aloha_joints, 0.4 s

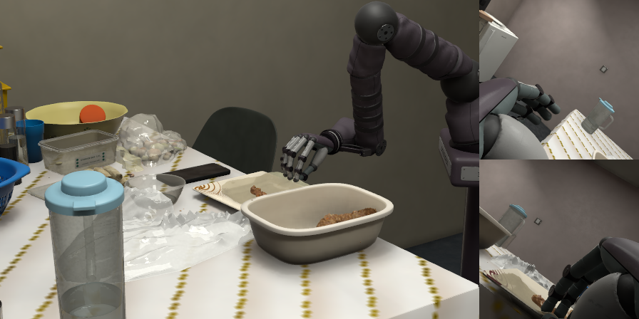R joints 32 43 -47 145 -27 -113 11, 292 -606 847, 63 -44 -64, 52 -37 77, 0, tips 15 34 140, 21 46 142, 4 48 141, -12 49 136, -27 51 121. L joints -3 12 -10 116 93 54 -57, 534 39 1111, -2 -98 -21, -99 4 -13, 114, tips 15 24 137, 21 -109 141, 4 -109 141, -13 -110 136, -28 -111 118. Torso joints 474. Camera 2137 -490 1443, -95 -13 -29, -13 99 -1
[-0.060, 0.207, -0.182, 2.020, 1.616, 0.938, -0.995, 1.00, 0.015, 0.024, 0.137, 0.021, -0.109, 0.141, 0.004, -0.109, 0.141, -0.013, -0.110, 0.136, -0.028, -0.111, 0.118, 0.559, 0.751, -0.813, 2.524, -0.477, -1.965, 0.197, 0.00, 0.015, 0.034, 0.140, 0.021, 0.046, 0.142, 0.004, 0.048, 0.141, -0.012, 0.049, 0.136, -0.027, 0.051, 0.121, 0.474]

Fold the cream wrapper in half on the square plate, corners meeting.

[-0.060, 0.206, -0.182, 2.019, 1.615, 0.938, -0.995, 1.00, 0.015, 0.024, 0.137, 0.021, -0.109, 0.141, 0.004, -0.109, 0.141, -0.013, -0.110, 0.136, -0.028, -0.111, 0.118, 0.505, 0.652, -0.862, 2.541, -0.521, -1.828, 0.208, 0.00, 0.016, 0.042, 0.138, 0.021, 0.039, 0.140, 0.004, 0.043, 0.140, -0.012, 0.043, 0.136, -0.027, 0.045, 0.121, 0.474]
